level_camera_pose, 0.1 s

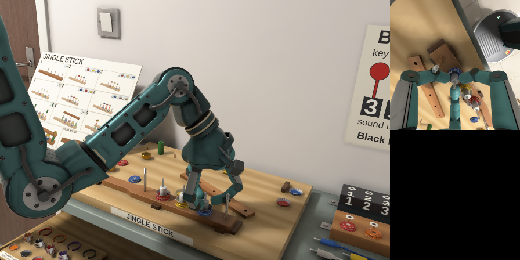R 37 357 584, 0 100 0, -100 0 2, 19, tips 0 -19 136, 15 9 136, -15 9 136. Base. Camera 414, 2 33 95, 100 -5 0
R509589396500600500400500502019t500500500i500500500m500500500 B500500500

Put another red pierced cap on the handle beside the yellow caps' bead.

R509589396500600500400500502036t500492501i507504501m492505500
